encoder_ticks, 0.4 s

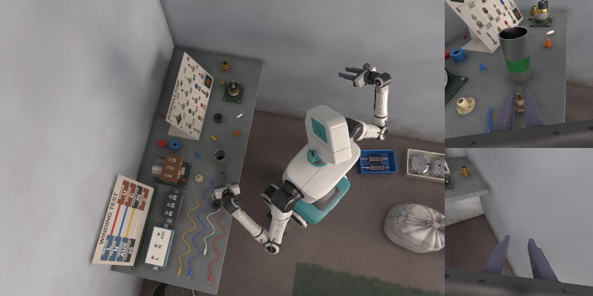R joints -28 36 83 128 -102 97 -14, 288 -556 166, 73 -6 -68, -8 -100 0, 41. L joints -27 28 34 134 -111 72 -33, 389 311 34, 67 -42 -62, -53 -85 0, 17. Torso joints 299. Base. Camera 51 539 1912, 23 -17 -96, -71 -70 -4
1725,2453,2987,3503,887,3155,1892,41,1739,2361,2434,3570,790,2864,1678,17,299,0,0,2048

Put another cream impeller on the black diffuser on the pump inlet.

1725,2453,2987,3503,887,3155,1892,41,1788,2439,2497,3624,849,2939,1799,12,299,0,0,2048
